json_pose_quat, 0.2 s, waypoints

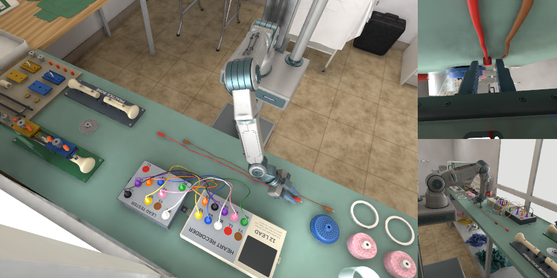R 505 406 19, -5 84 -54, -100 -5 1, 25. Base. Camera 951 207 958, -46 -21 -86, -49 87 5
{"arm": {"position": [0.505, 0.406, 0.019], "rotation": [0.326, -0.636, 0.606, 0.349], "gripper": 0.025}, "base": [0.000, 0.000, 0.000]}

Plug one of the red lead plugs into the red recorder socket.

{"arm": {"position": [0.505, 0.411, 0.014], "rotation": [0.326, -0.636, 0.606, 0.348]}}
